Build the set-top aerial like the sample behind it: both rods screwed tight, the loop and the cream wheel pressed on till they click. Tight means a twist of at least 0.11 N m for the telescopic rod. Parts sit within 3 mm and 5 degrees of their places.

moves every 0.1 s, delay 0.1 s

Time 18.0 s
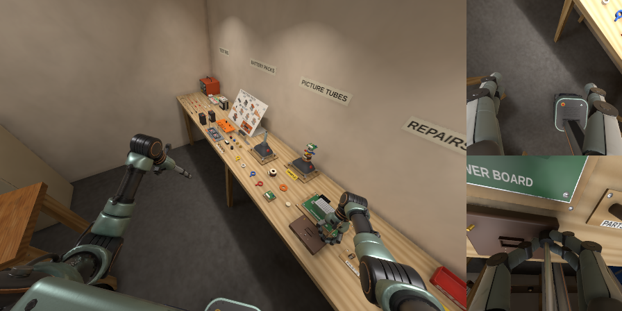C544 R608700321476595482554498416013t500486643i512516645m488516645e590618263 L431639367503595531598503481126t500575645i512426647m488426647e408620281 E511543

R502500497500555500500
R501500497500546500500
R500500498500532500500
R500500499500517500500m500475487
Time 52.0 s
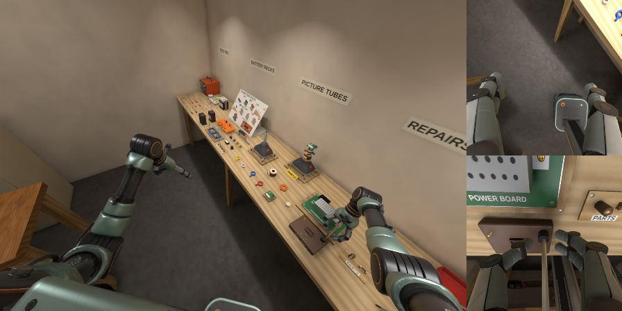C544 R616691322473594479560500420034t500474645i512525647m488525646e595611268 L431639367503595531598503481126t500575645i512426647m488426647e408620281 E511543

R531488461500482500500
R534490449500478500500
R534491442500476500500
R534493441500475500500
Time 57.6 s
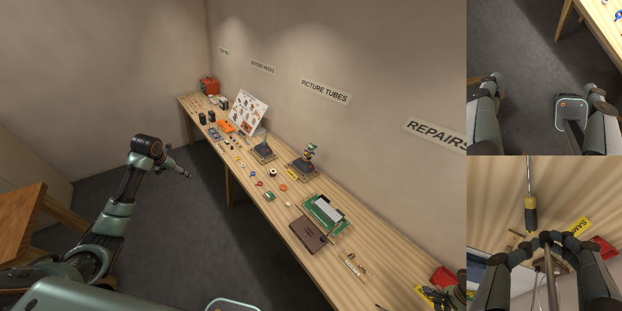C544 R671683262525595482532509594013t500486643i512515646m488517646e625595207 L431639367503595531598503481126t500575645i512426647m488426647e408620282 E511543

R481488566499476499500t500525487i500477489
R481489568500477498500
R483491560500480498500
R485492553501482498500
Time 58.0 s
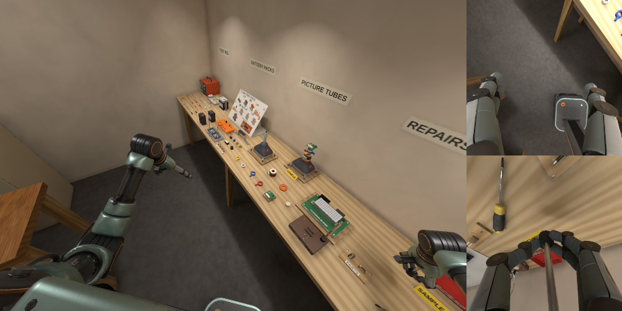C544 R664679289532594490501510600013t500486643i512515646m488517646e616610222 L431639367503595531598503481126t500575645i512426647m488426647e409620281 E511543

R488494539501486498500
R492496524501491498500
R495498514500495499500
R497498509500497500500
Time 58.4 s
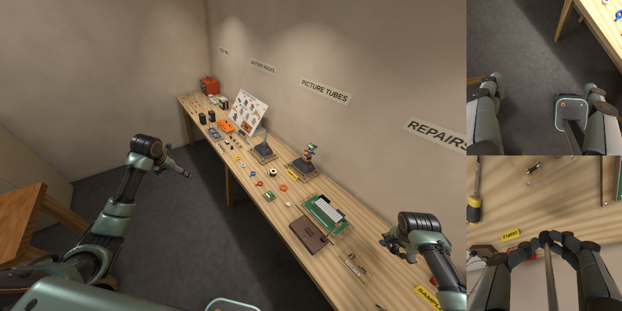C544 R660678302534594496487509599013t500486643i512515646m488517646e611615231 L431639367503595531598503481126t500575645i512426647m488426647e408620281 E511543

hold
R499499501
hold
hold
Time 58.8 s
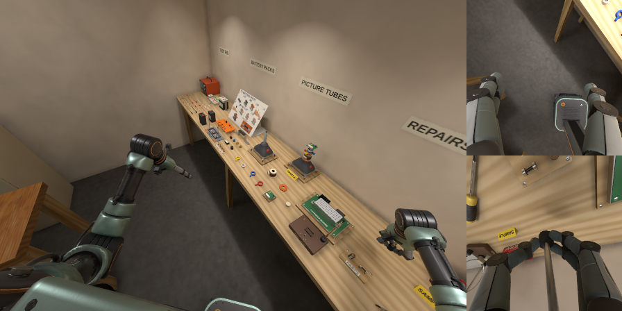C544 R660678303534594496485509598013t500486643i512515646m488517646e610616232 L431639367503595531598503481126t500575645i512426647m488426647e408620281 E511543

B501501500
B507506501
B517516502
B529527504
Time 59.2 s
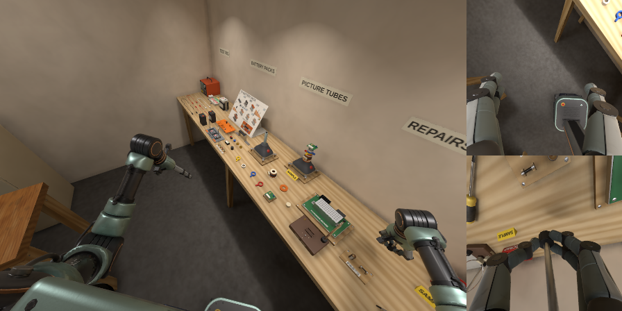C543 R659678305534594497485509599013t500486643i512515646m488517646e609616235 L430638368503595531598503481126t500575645i512426647m488426647e407620284 E511543

R496498505500500499500 B537535505
B541538506
B537534505
B529527504
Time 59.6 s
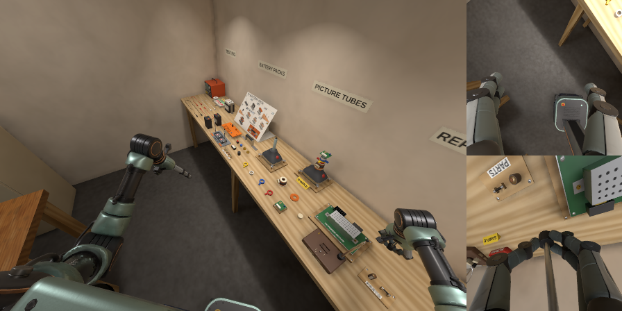C544 R661677303535594496485509598013t500486643i512515646m488517646e611616230 L431640367503595530598502481126t500575645i512426647m488426647e410620280 E511543

Rt500524488 B515514502
hold
hold
hold
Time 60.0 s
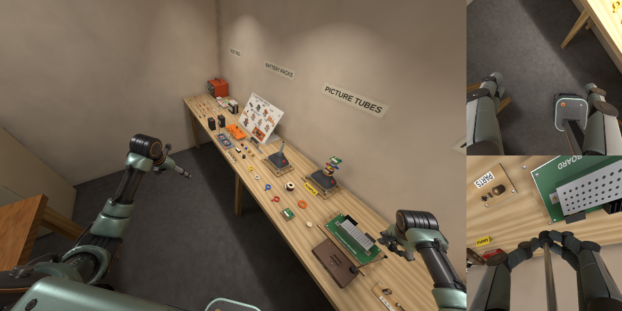C544 R661677303535594497485509599013t500485643i512515646m488516646e611615230 L431638366503595531598503481126t500575645i512426647m488426647e408620280 E511543

hold
hold
hold
Ri500478490m500478490
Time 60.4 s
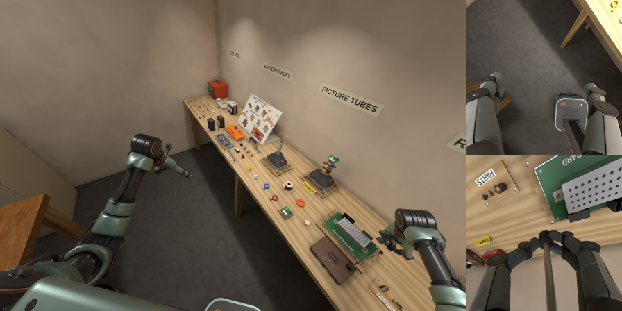C544 R660678304535594496485509599013t500485643i512515646m488516646e610616231 L431639367503595530598503481126t500575645i512426647m488426647e409620281 E511543

hold
hold
Rt500523489
R498499501500499500500
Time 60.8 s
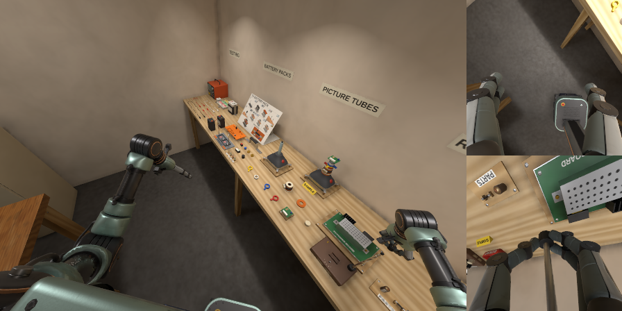C544 R660678304535594497485509599014t500485643i512515646m488516646e610616232 L431638367503595531598503481126t500575645i512426647m488426647e408620282 E511543

R492499506500495501500
R484500512501489502500
R473501519501479503500i500479490
R462503525501470503500i500480490m500479490
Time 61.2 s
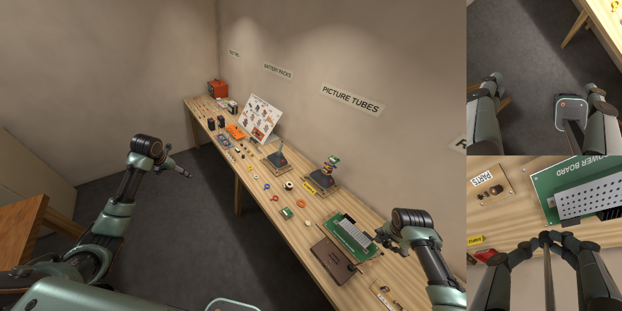C544 R654678308532595503470508595014t500485644i512515646m488516646e608617231 L431639367503595531598503481126t500575645i512426647m488426647e408620281 E511543

R450505529501460504500t500523489
R443508529501454505500
R441511519502451505500
R442515506503452505500
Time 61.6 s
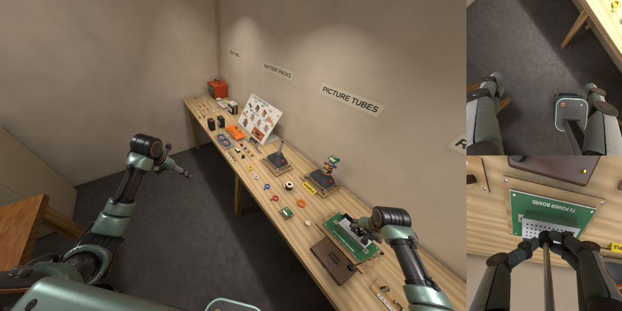C544 R632682320519596520420503560014t500485644i512515646m488516646e600623231 L431639367503595531598503481126t500575645i512426647m488426647e409620281 E511543

R449519493504456504500
R457522487504461503500
R471521489503473502500
R484518494501485502500
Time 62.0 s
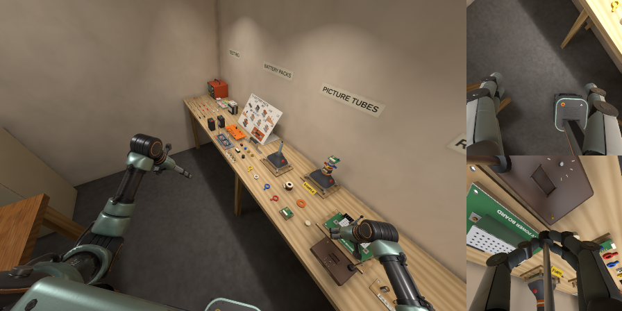C544 R614690317501595531401498511014t500485644i512515646m488516646e596626222 L431638367503595531598503481126t500575645i512426647m488426647e409620282 E511543

R493511497
hold
R500500499500500500500
hold
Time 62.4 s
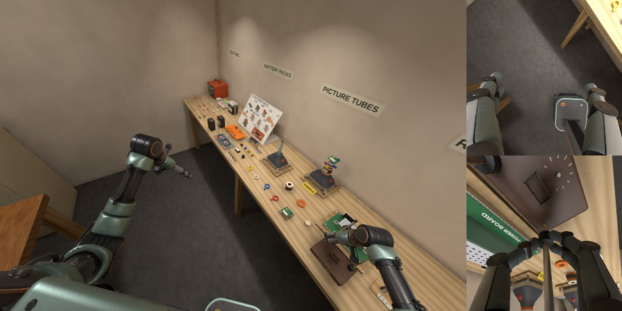C544 R612693317498595530400497505014t500485644i512515646m488516646e595627222 L431639367503595531598503481126t500575645i512426647m488426647e409620281 E511543

hold
hold
hold
hold
hold
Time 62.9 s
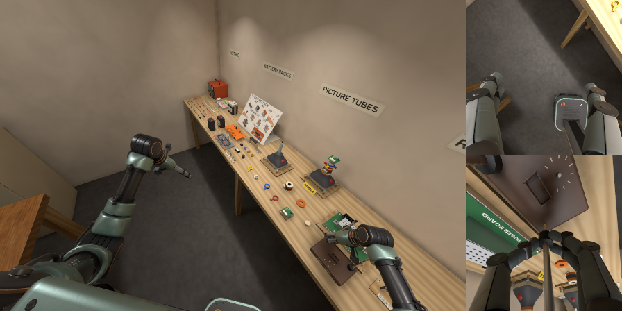C544 R612693317498595530400497505014t500485644i512515646m488516646e595627222 L431639367503595531598503481126t500575645i512426647m488426647e409620281 E511543

hold
R500499499
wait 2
R499505499500500499500
R498510498499500498500
R498512497
R499510498
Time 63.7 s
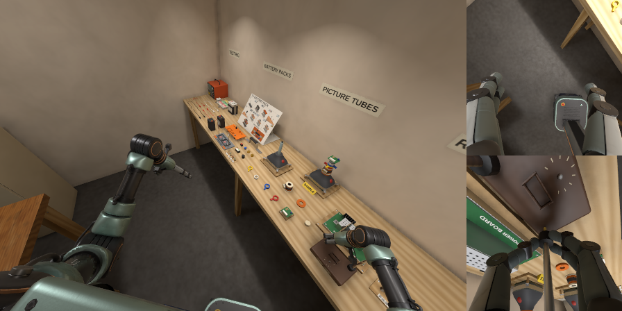C544 R612697316500596529400498505014t500485644i512515646m488516646e592628223 L431639367503595531598503481126t500575645i512426647m488426647e409620281 E511543

R500510499
R500508499
R500504499
hold
